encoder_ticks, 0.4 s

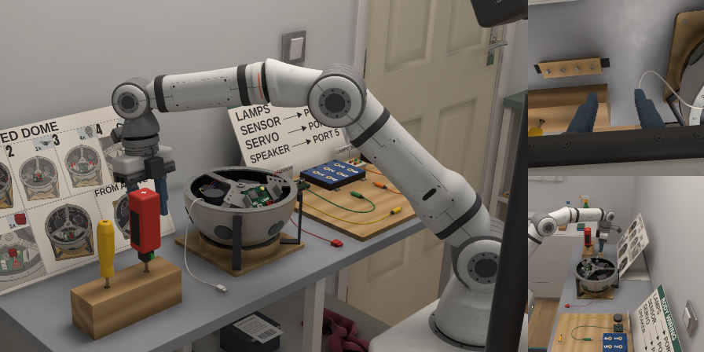R joints -37 40 61 5 87 -144, 553 390 133, -16 -1 -99, -1 -100 1, 47. Torso joints 387. Base. Camera -587 1224 795, 65 -65 -38, -70 -72 3
1632,2507,2740,2108,3034,413,47,387,0,0,2048

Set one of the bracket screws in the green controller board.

1617,2543,2768,2121,2971,420,18,388,0,0,2048
